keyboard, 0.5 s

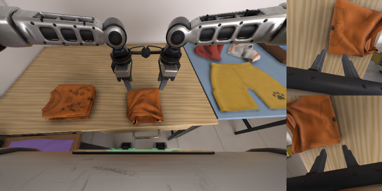R 81 341 280, -8 100 -5, -1 5 100, 42. L -62 343 278, 8 99 -6, 0 -6 -100, 43. Base. Head 0 58. Camera 1232, 0 85 53, 100 0 0

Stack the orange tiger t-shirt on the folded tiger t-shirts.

R> a9 f27 w9 k4 l1 z3 L> a4 f27 w2 k4 j1 z3
